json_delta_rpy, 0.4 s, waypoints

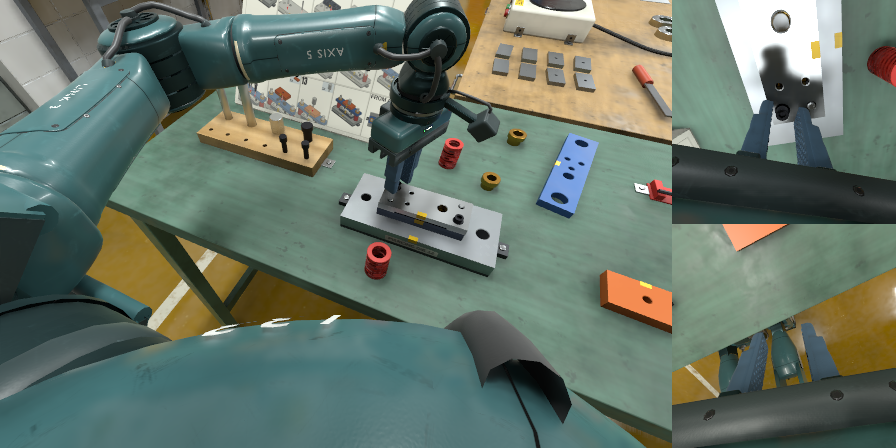R 309 -266 146, 0 0 -100, -23 -97 0, 36. L 456 83 76, 1 1 -100, -91 41 -1, 23. Base. Head 24 52. Camera 98 31 409, 56 25 -79, 41 -91 0

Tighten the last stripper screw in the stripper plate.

{"right": {"position": {"x": 0.0, "y": 0.0, "z": -0.1}, "rotation": {"roll": 0.1, "pitch": 0.1, "yaw": -0.1}}, "left": {"position": {"x": -0.1, "y": 0.3, "z": -0.6}, "rotation": {"roll": -0.4, "pitch": -0.2, "yaw": 26.7}, "grip": 0.02}}
